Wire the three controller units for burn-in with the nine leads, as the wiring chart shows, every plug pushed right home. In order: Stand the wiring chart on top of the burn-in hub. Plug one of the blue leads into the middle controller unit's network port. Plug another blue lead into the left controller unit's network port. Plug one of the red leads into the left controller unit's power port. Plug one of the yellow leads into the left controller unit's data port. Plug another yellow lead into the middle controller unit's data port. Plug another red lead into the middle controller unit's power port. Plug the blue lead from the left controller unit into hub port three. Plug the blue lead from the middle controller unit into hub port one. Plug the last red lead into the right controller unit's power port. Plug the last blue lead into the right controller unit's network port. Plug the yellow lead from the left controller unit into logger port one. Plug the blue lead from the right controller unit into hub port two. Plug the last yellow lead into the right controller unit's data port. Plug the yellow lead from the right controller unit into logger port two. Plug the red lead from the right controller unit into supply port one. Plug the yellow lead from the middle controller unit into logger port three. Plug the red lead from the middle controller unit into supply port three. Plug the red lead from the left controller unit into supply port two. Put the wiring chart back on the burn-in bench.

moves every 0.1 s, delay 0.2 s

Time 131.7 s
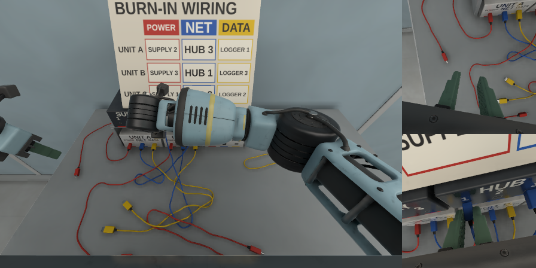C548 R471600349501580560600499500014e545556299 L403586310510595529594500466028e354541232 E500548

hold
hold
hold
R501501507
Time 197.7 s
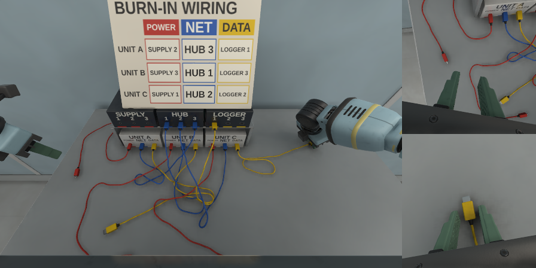C548 R615633356548587514527501404030e614556282 L403586310510595529594500466030e354541232 E500548

R501503500500500500470
hold
hold
hold
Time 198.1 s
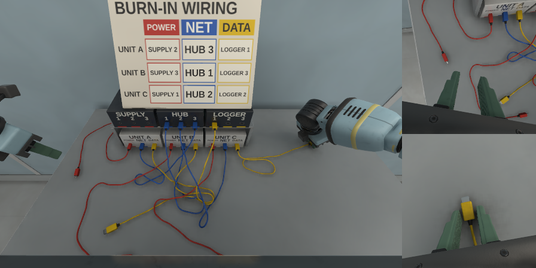C548 R615633355548587513527500404017e614556282 L403586310510595529594500466030e354541232 E500548

hold
hold
R501499501500499500500
R501494501
R500484500500498500500
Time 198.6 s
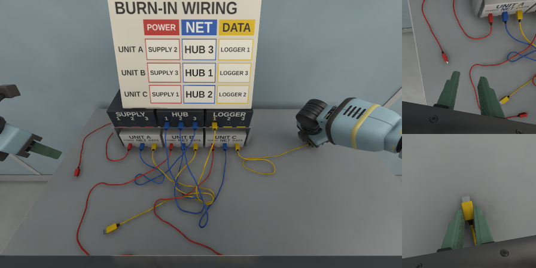C548 R615632355548587514527500404016e614556282 L403586310510595529594500466030e354541232 E500548

R500475499500497500500e508484496
R500466499500495500500
R500460500500493500500
R501458500500492500500
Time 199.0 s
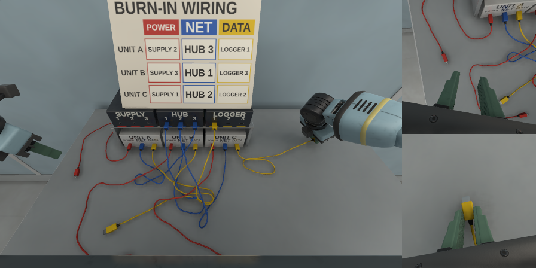C548 R615622356547587516532500405016e618550280 L403586310510595529594500466030e354541231 E500548

R501456499500492500500
R500456498499491500500e511480489
R499459496499491499500e511480488
R499468488500491499500
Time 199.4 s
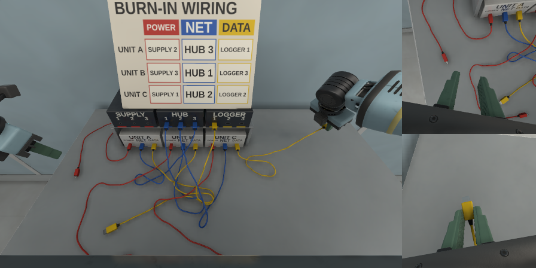C548 R615600355544587524546501411016e623542275 L403586310510595529594500466030e354541232 E500548

R498478478500491500500
R497485469500490500500
R496495460499490500500
R495500457499491501500
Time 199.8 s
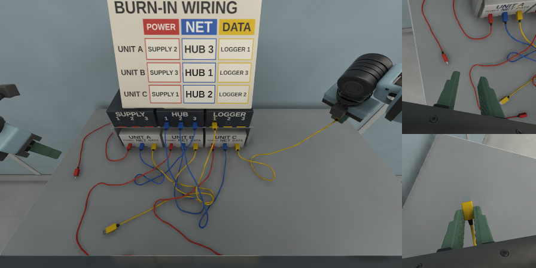C548 R614591346541586529558500418016e631538265 L403586310510595529594500466030e354541231 E500548

R494501456499491501500
R490501459500491500500e515500467
R486501464500491500500
R477501473499491500500
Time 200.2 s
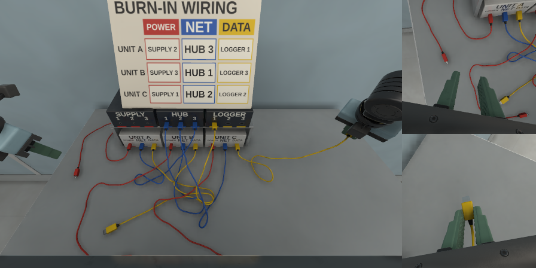C548 R611591327536586535569501428016e640539249 L403586310510595529594500466030e354541231 E500548

R468502483499490500500
R460501492499490500500
R455501497500490500500
R453500500500490500500e487495530
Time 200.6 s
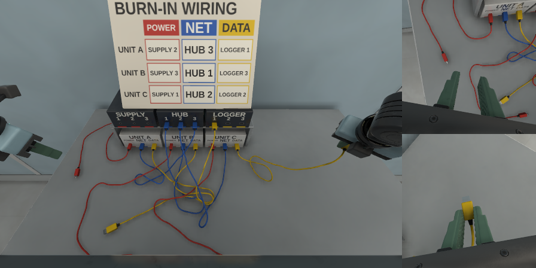C548 R597592319531586540579500439016e640539249 L403586310510595529594500466030e354541232 E500548

R453500500500490500500e484493532
R453500500500490500500e481495533
R453500500500490501500e479497532
R453500500499490501500e475498533
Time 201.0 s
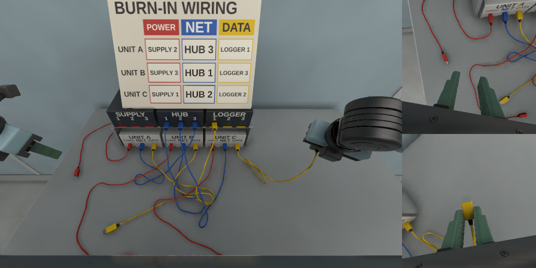C548 R577591319525586544587500452016e632537263 L403586310510595529594501466030e354541231 E500548

R453500500500490500500e473498533
R453501500500490500500e470498532
R454500501500490500500e470498529
R456500505500490500500e469499527
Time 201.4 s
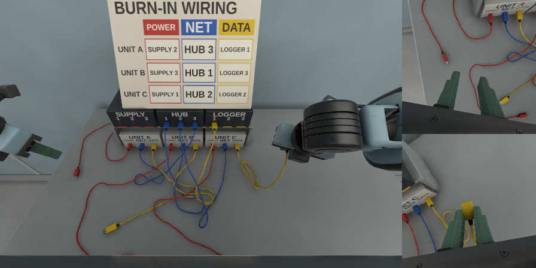C548 R556591319518586547594500465016e620536278 L403586310510595529594500466030e354541231 E500548

R458500510500490500500e469499524
R461500518500491501500e471499520
R464499524500491501500
R467503526500490500500
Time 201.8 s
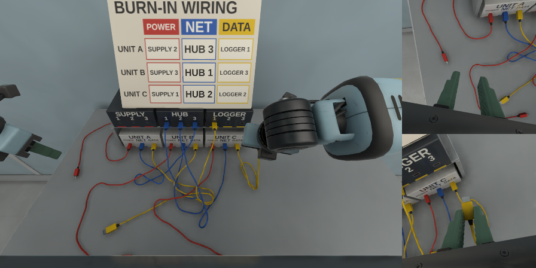C548 R537591324511586549598500479016e606535289 L403586310510595529594501466030e354541231 E500548

R471506526501490500500
R479510523501491500500
R486514519500493500500
R493515516500495500500
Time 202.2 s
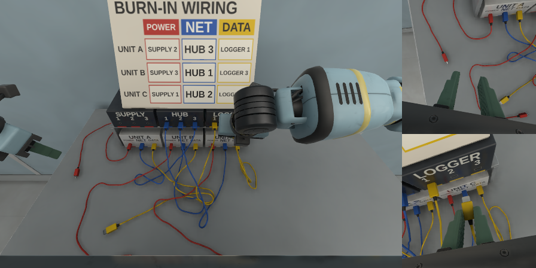C548 R524594335503586550600500494016e597537294 L403586310510595529594500466030e354541231 E500548

R498512513500496500500
R500508509
R500504506e500499500
R500502504
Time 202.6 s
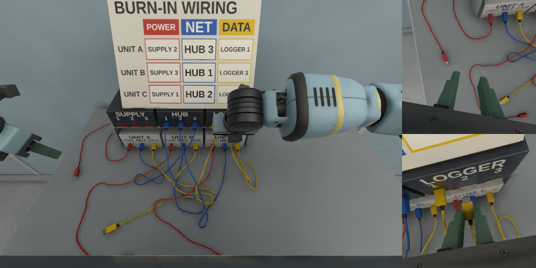C548 R522599341501587550600500499016e595540295 L403586310510595529594500466030e354541231 E500548

hold
hold
hold
R501499501
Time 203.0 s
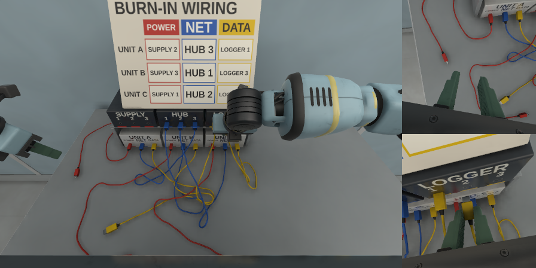C548 R522600342501587550600500499016e595540295 L403586310510595529594500466030e354541231 E500548

R502499503
R503499506500500501500
R504499507
R503499508
R501499509
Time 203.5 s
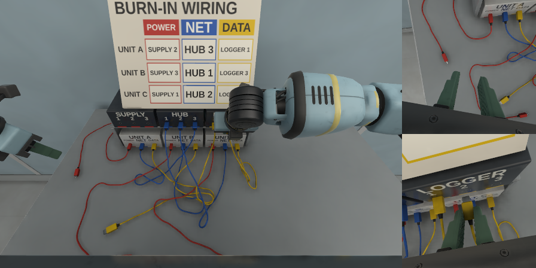C548 R524599344500587550600501499016e596540295 L403586310510595529594500466030e354541231 E500548

R500500509
R500500510
R500500511
R500500513
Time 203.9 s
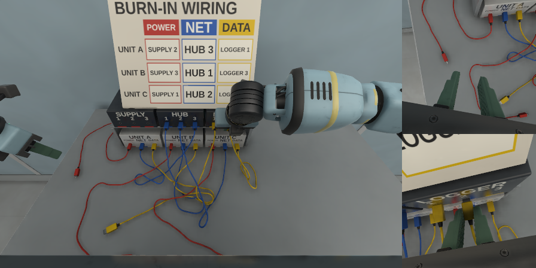C548 R524599347500587549600501500016e595540295 L403586310510595529594500466030e354541232 E500548

R500500512
R500500512
hold
hold
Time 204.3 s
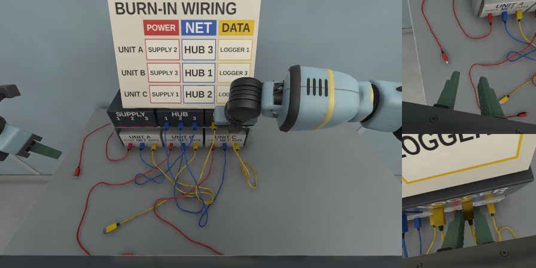C548 R524599349500588548600500500017e594541296 L403586310510595529594501466030e354541232 E500548

hold
hold
R500500507
R500500504
R500500503
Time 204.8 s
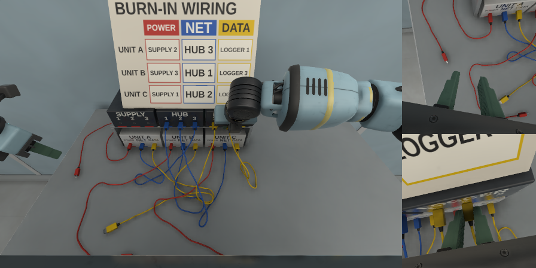C548 R524599349500588548600500500016e594541296 L403586310510595529594501466030e354541232 E500548

R500500503501500500515
R500500503501500500514
R500500503
hold
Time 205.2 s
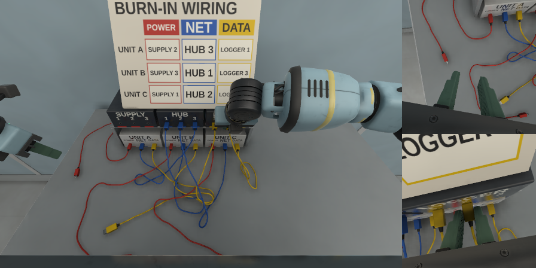C548 R524599349500587549600500499031e595541295 L403586310510595529594500466030e354541231 E500548

hold
hold
R500497498 L504500498500504499495
R500493495e502493499 L509500496500508499500
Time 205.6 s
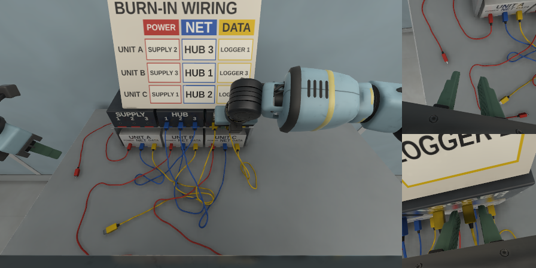C548 R524599349500587550600500499030e595541295 L403586310511595529594500465030e354541231 E500548

R501487491500499500500e504489498 L516501493502514499500
R503482487499499500500 L524501490503521499500
R510482483498498500500 L530502486502525498500
R518483482498497500500 L535501485503527498500
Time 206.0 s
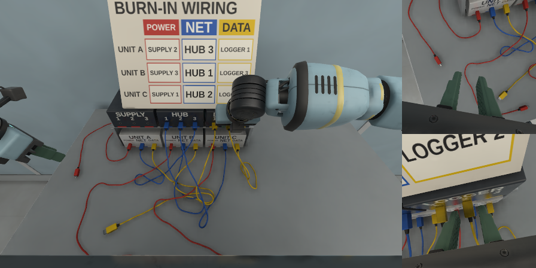C548 R524594345499587549600500500030e597537294 L410586307518594528584500447025e354541231 E500548

R528489481498496499500 L538502484503528498500
R536494480497495499500 L540502483502529497500e502499513
R541497481496494499500 L542502482501528497500
R543498481496494499500 L543501481501526497500
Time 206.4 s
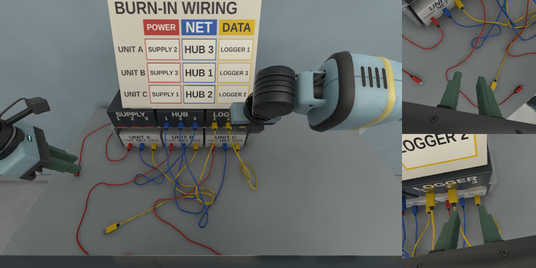C548 R536589336497589546600500507030e610535287 L427588300532592521554500416025e354541235 E500548

R544500480496495499500 L545503480501525496500
R544499481496495499500e536499462 L546502479501524496500
R544499481496494499500e533499459 L548502478500523497500e515502539
R544499481496494499500e530503457 L548502479500521498500
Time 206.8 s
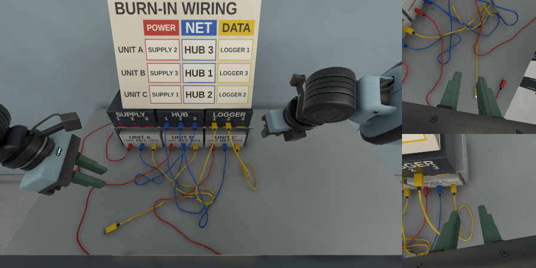C548 R555588328494591541599499516030e627535271 L447588291543590508518500402025e358543247 E500548

R544498481496494499500e526503456 L548502479500518498500
R544500480496495499500 L548503478500516498500
R544499480496495499500 L549502479500514498500
R543499481496494499500 L548502479500512498500
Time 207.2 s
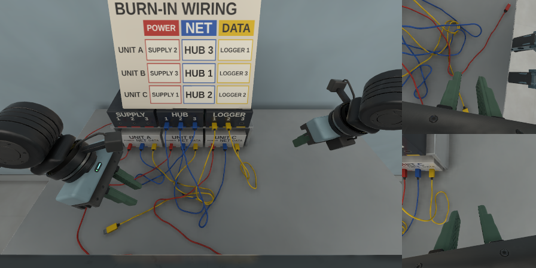C548 R577588318491593535597499526030e639537251 L471590281546589494486500401025e368545267 E500548

R539499484497495499500 L547502479499510498500
R533499486497496499500 L547502480499509498500e546504539
R523499490498497499500 L545503481500507499500e549502535
R514499494499498500500 L544503480500506499500e551503530
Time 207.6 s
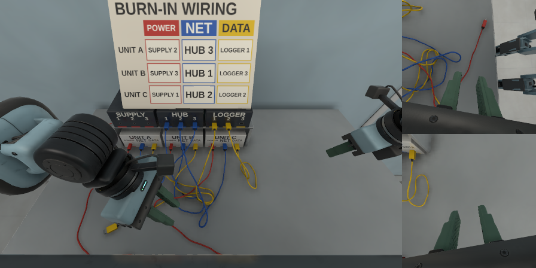C548 R592587311490595530595500532030e644539234 L490590273547587486473500404025e388547286 E500548

R507499497 L542506481500504499500e550505524
L539512483500503499500e548509518
L535520485500503499500
L530528487
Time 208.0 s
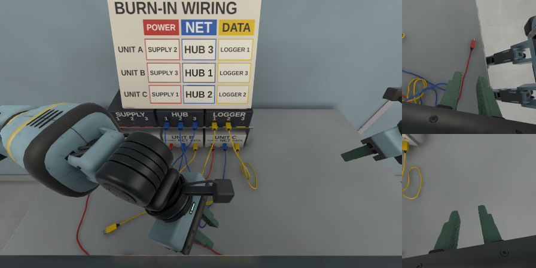C548 R596586309489595529594500534030e645540230 L509593264546587483466500406025e410549297 E500548

L527533488500501499500
L524537489500501499500
L520537491500501500500
L516534494
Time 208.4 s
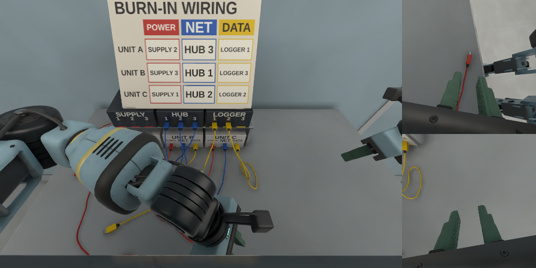C548 R596586309489595529594500534030e645540230 L521608259546587481463500407025e425560299 E500548

L511529496
L506523497
L503515499
L501509500
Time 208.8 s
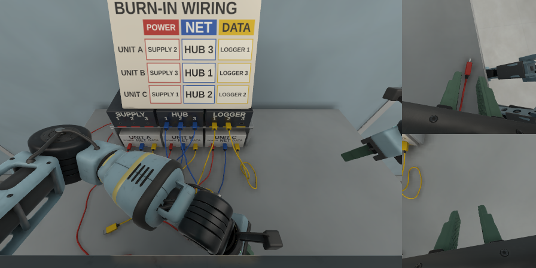C548 R596586309489595529594500534030e645540230 L527621256546587481463500407025e431569297 E500548

L500504500
hold
hold
L500500500
